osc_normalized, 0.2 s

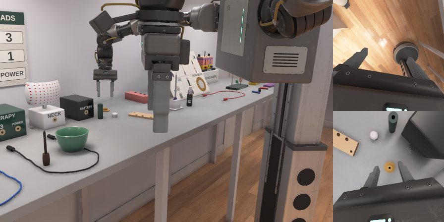R 565 -540 85, -1 29 -96, 98 19 4, 52. L 410 483 276, 0 0 -100, 0 -100 0, 110. Base. Camera 454 946 403, -12 -96 -26, -99 12 4

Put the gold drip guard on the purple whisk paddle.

[0.005, -0.071, -0.062, 0.014, 0.056, -0.166, 0.06, 0.000, 0.000, 0.000, 0.000, 0.000, 0.000, -1.00, 0.000, 0.000, 0.000]
